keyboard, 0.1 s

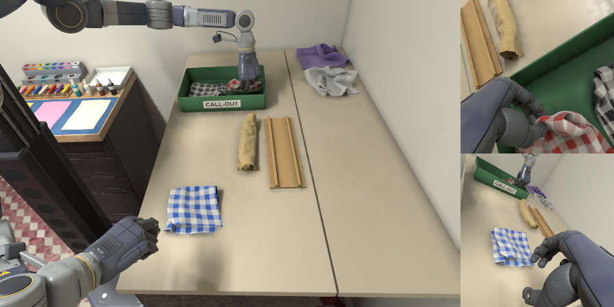R -214 518 281, 13 93 34, 55 -35 76, 38, tips 15 20 124, 24 73 126, 7 73 125, -10 40 66, -21 39 60. L 14 583 975, -3 92 39, -9 -39 92, 0, tips 14 -37 125, 23 -52 125, 6 -52 124, -10 -43 56, -22 -42 51. Base. Camera 641, -5 70 72, 100 7 0

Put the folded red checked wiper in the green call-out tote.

L> f2 s1 x1
